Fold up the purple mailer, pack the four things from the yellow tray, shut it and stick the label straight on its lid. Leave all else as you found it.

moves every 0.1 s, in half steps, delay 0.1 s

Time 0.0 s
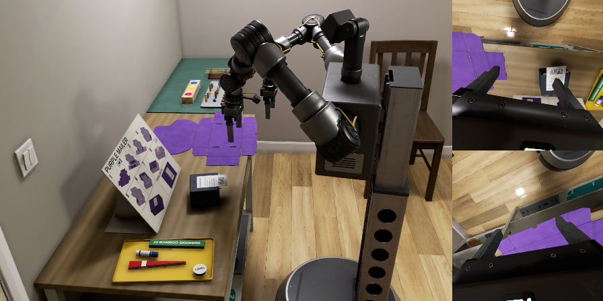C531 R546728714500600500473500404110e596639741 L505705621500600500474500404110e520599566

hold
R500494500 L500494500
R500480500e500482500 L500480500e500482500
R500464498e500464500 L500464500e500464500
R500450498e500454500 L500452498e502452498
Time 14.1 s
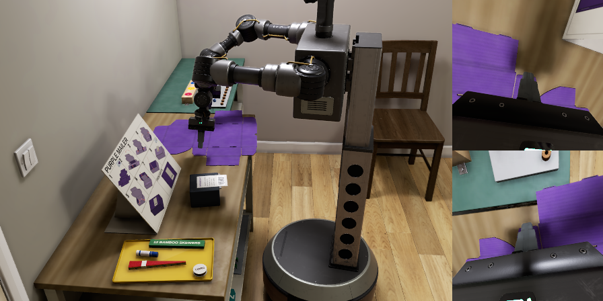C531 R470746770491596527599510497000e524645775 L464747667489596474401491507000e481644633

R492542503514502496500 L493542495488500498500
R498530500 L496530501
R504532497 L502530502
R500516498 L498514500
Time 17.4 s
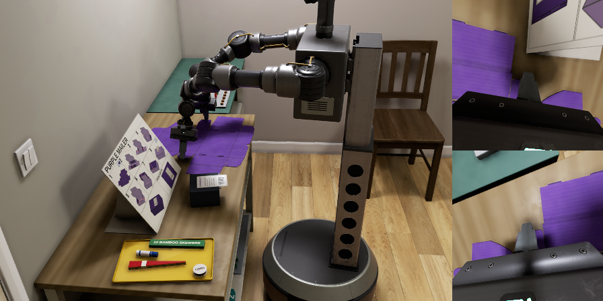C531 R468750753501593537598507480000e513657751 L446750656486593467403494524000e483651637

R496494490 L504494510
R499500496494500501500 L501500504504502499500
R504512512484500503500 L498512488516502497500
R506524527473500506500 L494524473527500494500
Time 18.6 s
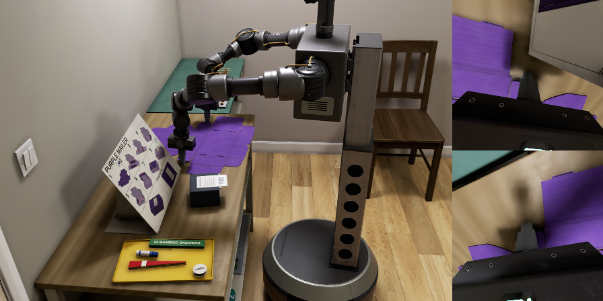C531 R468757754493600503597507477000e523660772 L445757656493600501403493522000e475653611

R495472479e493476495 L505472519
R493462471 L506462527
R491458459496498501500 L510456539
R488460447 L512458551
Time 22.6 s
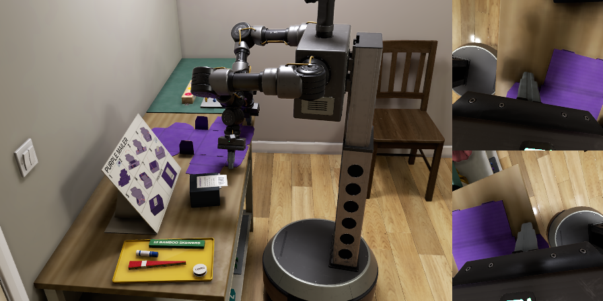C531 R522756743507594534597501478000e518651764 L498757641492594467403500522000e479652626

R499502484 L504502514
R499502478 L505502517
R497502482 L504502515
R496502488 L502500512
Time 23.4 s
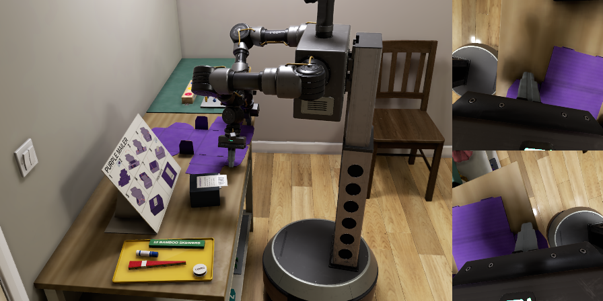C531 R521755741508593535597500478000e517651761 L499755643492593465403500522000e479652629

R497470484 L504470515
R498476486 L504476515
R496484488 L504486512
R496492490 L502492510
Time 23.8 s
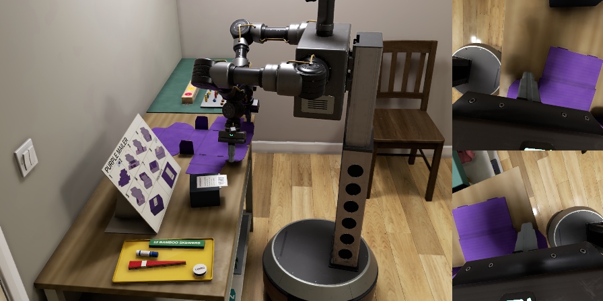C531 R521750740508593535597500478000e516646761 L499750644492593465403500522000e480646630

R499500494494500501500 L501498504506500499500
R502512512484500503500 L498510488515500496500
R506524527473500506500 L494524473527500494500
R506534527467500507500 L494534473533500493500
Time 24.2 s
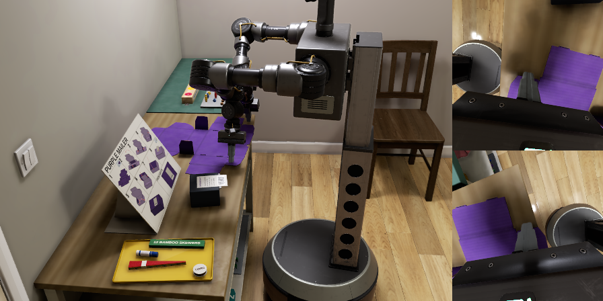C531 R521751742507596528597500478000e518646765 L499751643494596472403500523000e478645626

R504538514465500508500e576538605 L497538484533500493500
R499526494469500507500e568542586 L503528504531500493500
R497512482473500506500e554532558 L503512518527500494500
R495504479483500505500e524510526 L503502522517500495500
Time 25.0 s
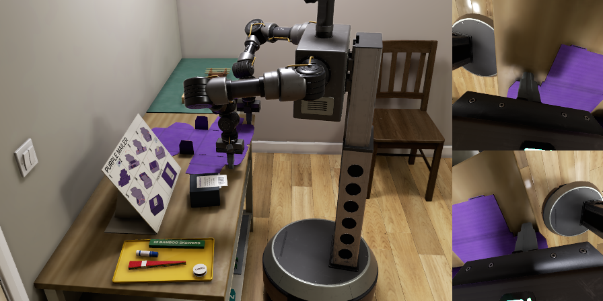C531 R522756741501600501597500477000e535654789 L499757643500600499403501522000e474652600

R494462473 L506462527
R492458461 L508456539e501462530
R488460449 L512458551
R486468435 L514466565
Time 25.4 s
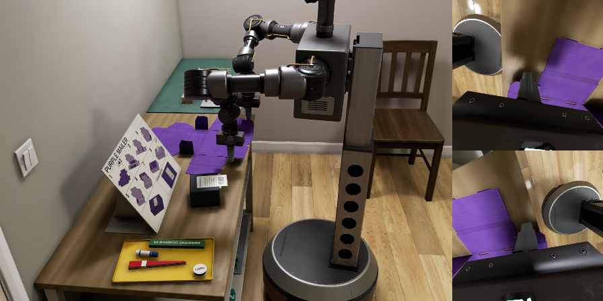C531 R521748738500600503597500477000e533648787 L500748646500600498403500523000e474646603

R483476430 L515476568504500499500
R483486430 L513484567
R483494430e455498436 L515494568
R486510435e462506439 L516510564
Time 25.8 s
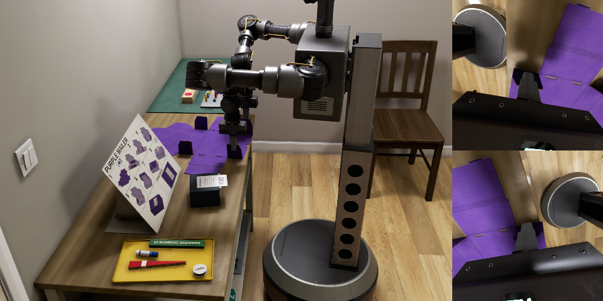C531 R517744723500600500597500478000e526645778 L503744661500600500403500523000e476642615

R489524445 L515524554
R491538459 L511538543
R493542471 L505542530
R496538485 L503538516
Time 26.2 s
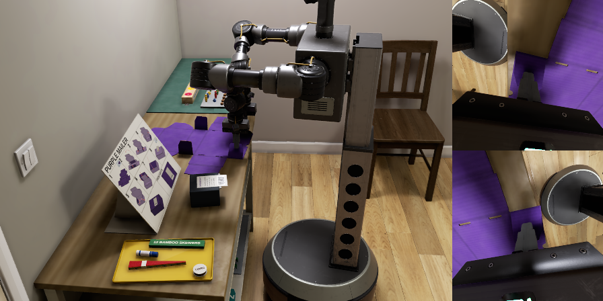C531 R515749713500600500597500478000e519649766 L505749671500600500403500523000e479646626

R499530492 L501528508e504516510
R500520498 L500520502
R500512500 L500514500
R500508500
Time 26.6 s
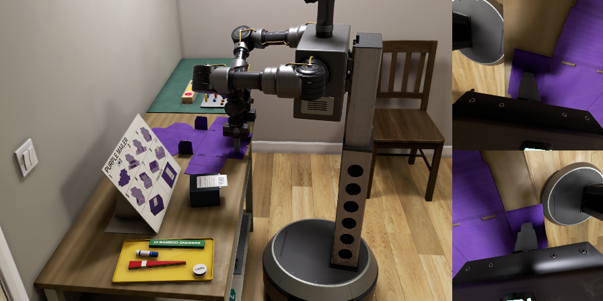C531 R514755711500600500597500478000e518654763 L506755673500600500403500523000e480651629

R500504500
R501490504 L499492496
R504468510500500500540 L498474490
R505436521500500500540 L495442481
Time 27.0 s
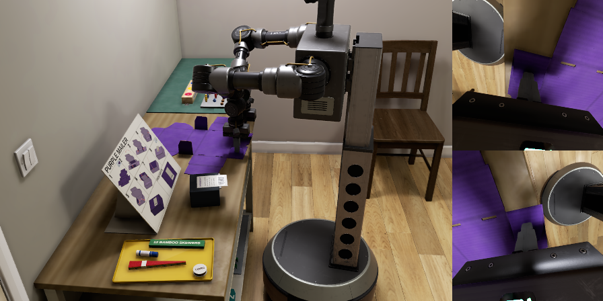C531 R515753712500600500597500478000e518654764 L506754672500600500403500523000e480651629

R507414533500500502540 L493418471500500500540
R507416545504500510540e523424543 L482418464500500500540
R504432550505500517540e527436542 L465432473500500500540
R497460531505500521540e513462518 L443466521500500500540e504466497
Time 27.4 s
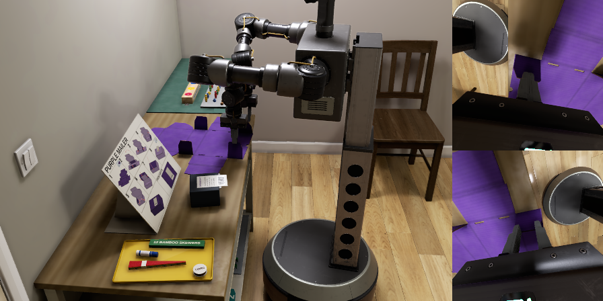C531 R516737720495600501597505478036e522641771 L503738666500600501403500522006e477639622

R491484507503500522540e497484492 L429500574500500500540e513496544
R491498497502500514540e492496485 L432532604504500499540e515528567
R496502501501500504536 L446554608510500496540e516552564
L466570594514500498533
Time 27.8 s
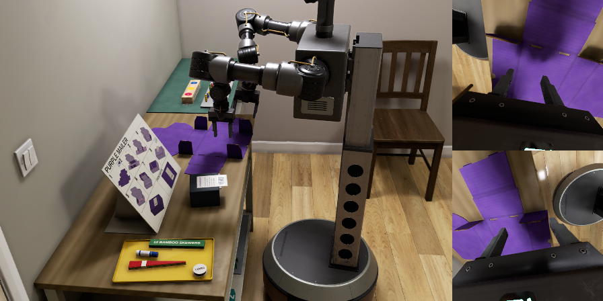C531 R515734722483598504596518478094e523636772 L489740682501600502403500523064e479637627

L482576580518500497500
L493562558516500497500
R500500498 L495540535510500500500
L499520518506500501500
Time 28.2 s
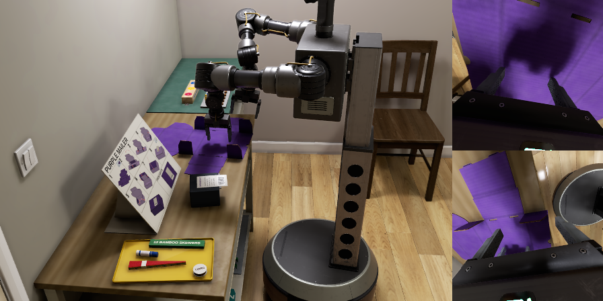C531 R515734722483599504596517478108e523636772 L485753696504599512403501523089e482651635

hold
hold
hold
R496528501 L496510499
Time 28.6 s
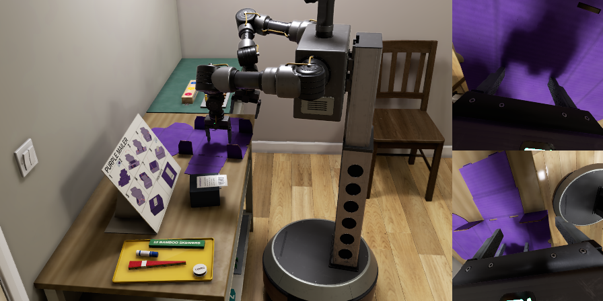C531 R515734722483599504596517478108e523636772 L485754698503599514403500523089e482653636

R492556501502502500500 L493520497
R490560504 L494524499
R488540504 L498522500
R483512505 L498528498
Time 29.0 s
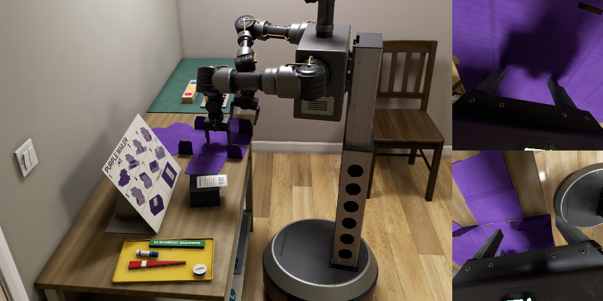C531 R513743722484599505596517477108e522644772 L485756698503599514403500523089e483655636

R471486507 L498534500
R457468511 L498536500
R447460512
R432464517
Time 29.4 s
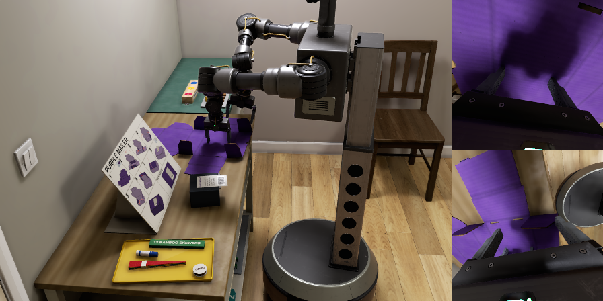C531 R508739723484599505596517477109e523643773 L485756698503599514403500523089e483655636

R422476520e505472505
R414494522e500486498
R416510521e497500496
R422524520
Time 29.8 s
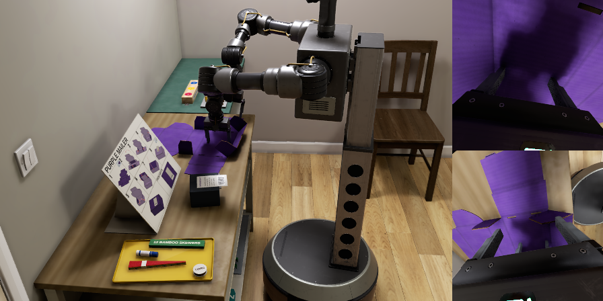C531 R494734726485599504596516477108e523638774 L485756698503599514403500523089e483655636

R434532519501500504500
R452530514
R463520512
R444512517500500500500
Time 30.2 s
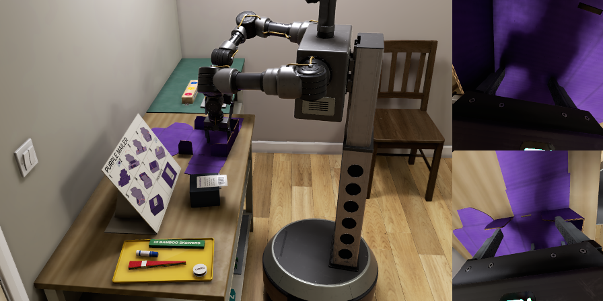C531 R483737729485599504596516477108e522640772 L485756698503599514403500523089e483655636

R417510523499500496500
R413522524497500494500
R434536517497500494500
R463548508499500494500
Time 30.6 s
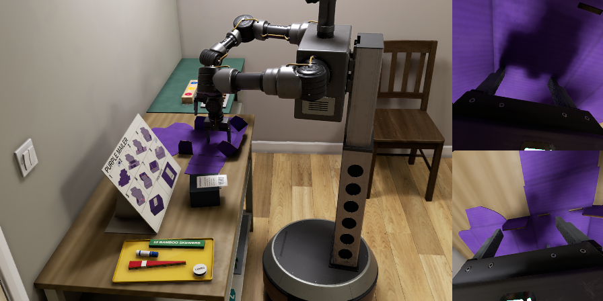C531 R469740733489599503597512477108e519643766 L485756698503599513403500523089e483655636

R488548504499500494500
R510526498e500506498
R522494497499500496500
R537470492498500488500
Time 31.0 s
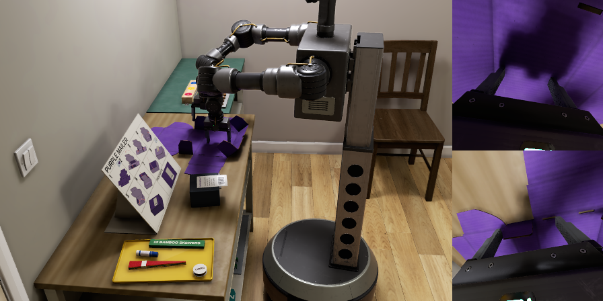C531 R468746733491600502597509477109e517648762 L485756698503599513403500523089e483655636

R549460490495500481500
R561458486494500473500
R570466485492500465500
R572480484492500463500
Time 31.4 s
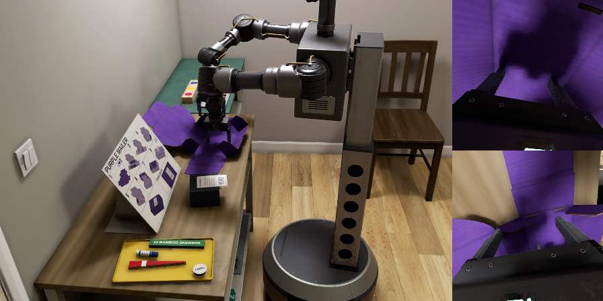C531 R478736731504600499597496477109e518641765 L485756698503599513403500523089e483655636

R568494485490502463500e497490492
R557510489493502471500e496494490
R547520490497500480500e498504498
R537522492e501510508
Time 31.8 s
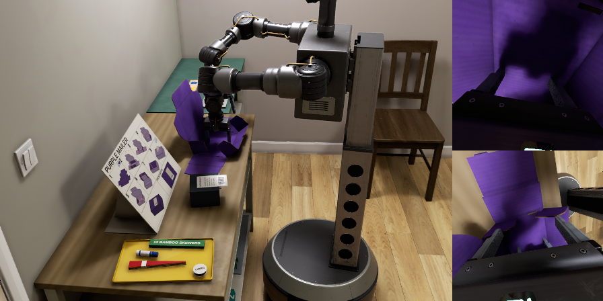C531 R491734727523597495594476476108e518639764 L485756698503599514403500523089e483655636

R528520496e503512508
R514514498497500494500e503510504
Re500504500
R504510501
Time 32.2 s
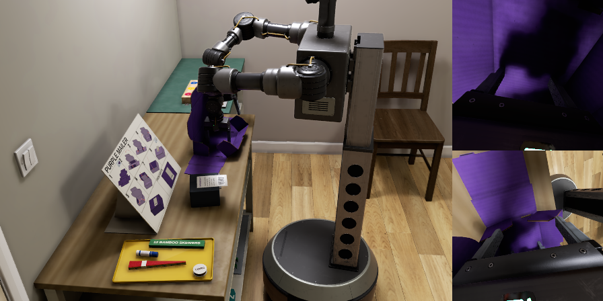C531 R496736726524597494594475476109e519640766 L485756698503599513403500523089e483655636

hold
hold
R506518501503498508500
R508524501505496521494
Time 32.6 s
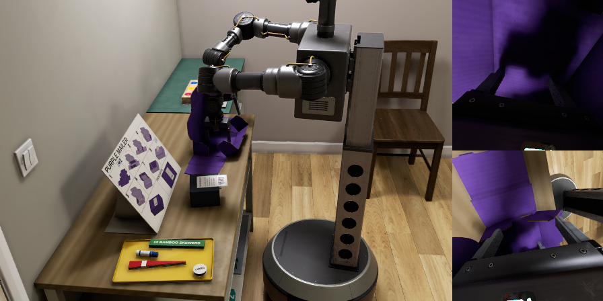C531 R496736726523597494594476477108e519640766 L485756698503599514403500523089e483655636

R498520502503496520500
R483512507502498512491
R465512510504500514500
R459514511505500517482
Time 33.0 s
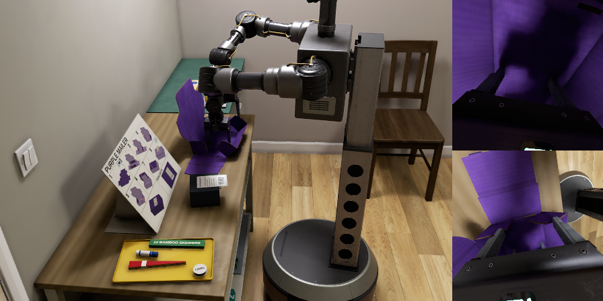C531 R495737727509600498597491478099e521639770 L485756698503599514403500523089e483655636

R467520507502500514500 L498536500500502500500
R479520505501500508472
R486524502
R492526499500500500468
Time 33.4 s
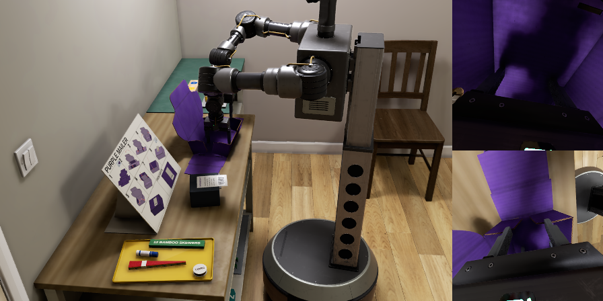C531 R490738728500600500597500477060e521639770 L485756698503599513403500523089e483655637

R494528499
R494526499
hold
hold
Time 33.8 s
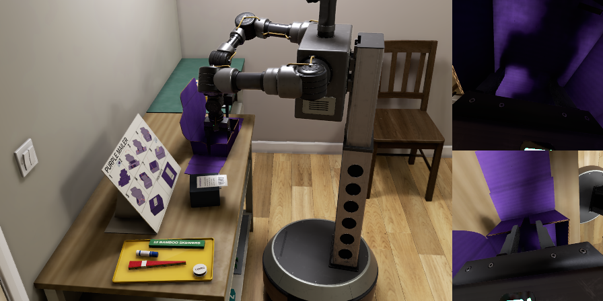C531 R489740727500600501597501477034e521641769 L485756698503599513403500523089e483655637

hold
R496522503499500496491 L500518500
R496524503497500494500 L501496496500504500460
R498528502496500490500 L499456482497516505460e492450485
R502526502498502490500 L495414466496530513460e486410478
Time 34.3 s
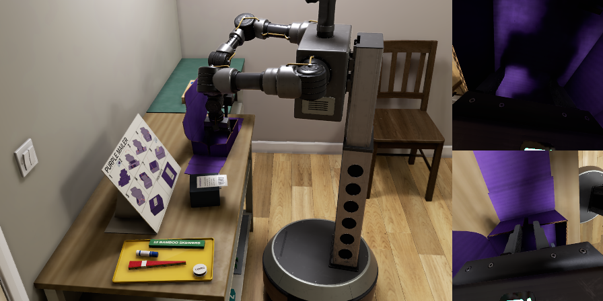C531 R489741727502600500597498477024e520642769 L485756697503599513403500523087e483655636

R502528500498500490500 L490398447493544517460e489390471
R502530500499500492500 L483408430489552518460e491398459
R500530502 L469436408488560514460e488418437
L460470387489566508471e484444413
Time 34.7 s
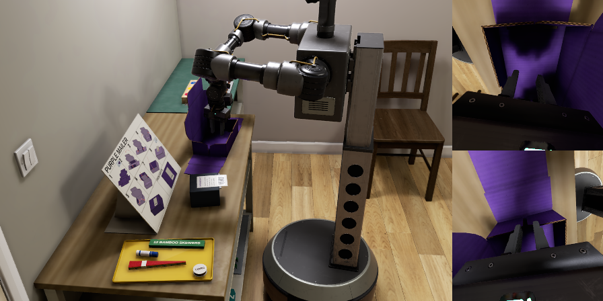C531 R489741727508600498597492477023e519642767 L483737687495599508414491550029e480635630

L453490368489568506500e484460399
L452500366488568504500e484484385
R500528502 L454512374490568504500e484520377
L455528382490568502500e489538382
